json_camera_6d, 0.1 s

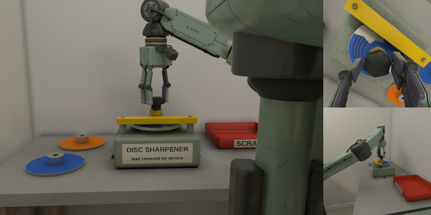R -16 -30 847, 0 98 18, -78 11 -62, 56. Camera 304, 0 -98 -18
{"arm": {"position": [-0.016, -0.030, 0.847], "rotation": [0.626, 0.142, -0.767, -0.780, 0.112, -0.616], "gripper": 0.056}}

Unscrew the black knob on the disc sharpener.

{"arm": {"position": [-0.016, -0.029, 0.847], "rotation": [0.598, 0.146, -0.788, -0.801, 0.107, -0.589], "gripper": 0.062}}
